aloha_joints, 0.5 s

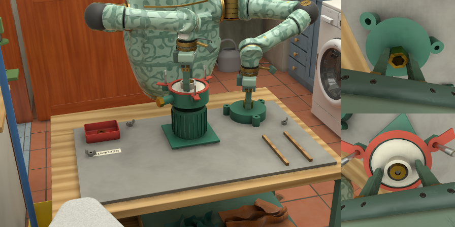R joints 118 20 -100 94 -106 103 -27, 489 -57 214, 0 0 -100, 92 -39 0, 69. L joints 105 48 -111 123 108 -87 -12, 411 195 64, 0 0 -100, 92 -39 0, 35. Torso joints 273. Base. Camera 1910 -436 836, -87 19 -45, 24 97 -4
[1.826, 0.833, -1.940, 2.141, 1.888, -1.518, -0.207, 0.32, 2.060, 0.351, -1.748, 1.648, -1.842, 1.789, -0.473, 0.63, 0.273, 0.000, 0.000, 0.000]

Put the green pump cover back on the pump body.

[2.043, 0.853, -1.886, 2.178, 2.182, -1.659, -0.184, 0.00, 2.197, 0.395, -1.733, 1.604, -1.776, 1.917, -0.580, 0.63, 0.273, 0.000, 0.000, 0.000]
